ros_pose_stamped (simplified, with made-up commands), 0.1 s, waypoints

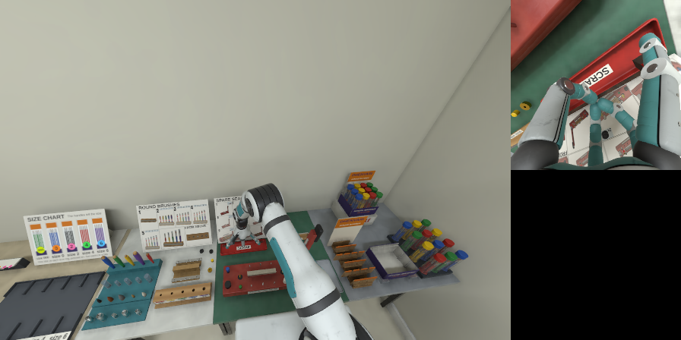R 613 187 79, 0 0 -100, 100 1 0, 4, tips 0 -10 134, 93 -31 143, 7 8 133, -6 8 134, -94 -31 143. Base. Camera 30 179 1045, 80 -9 -60, -11 -99 0
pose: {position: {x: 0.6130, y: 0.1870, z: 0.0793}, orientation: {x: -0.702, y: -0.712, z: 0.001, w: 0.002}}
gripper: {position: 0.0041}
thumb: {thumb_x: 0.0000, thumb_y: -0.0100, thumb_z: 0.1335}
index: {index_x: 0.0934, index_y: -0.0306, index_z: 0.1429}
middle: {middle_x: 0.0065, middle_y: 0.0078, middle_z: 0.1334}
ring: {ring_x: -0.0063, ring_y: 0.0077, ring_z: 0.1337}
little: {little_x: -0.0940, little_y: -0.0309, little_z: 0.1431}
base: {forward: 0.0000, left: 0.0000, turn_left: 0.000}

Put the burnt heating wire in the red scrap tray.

pose: {position: {x: 0.6141, y: 0.1863, z: 0.0674}, orientation: {x: -0.702, y: -0.712, z: 0.000, w: 0.002}}
gripper: {position: 0.0000}
thumb: {thumb_x: 0.0000, thumb_y: -0.0064, thumb_z: 0.1304}
index: {index_x: 0.0931, index_y: -0.0306, index_z: 0.1431}
middle: {middle_x: 0.0034, middle_y: 0.0048, middle_z: 0.1306}
ring: {ring_x: -0.0042, ring_y: 0.0051, ring_z: 0.1308}
little: {little_x: -0.0936, little_y: -0.0308, little_z: 0.1433}
base: {forward: 0.0002, left: 0.0001, turn_left: -0.001}
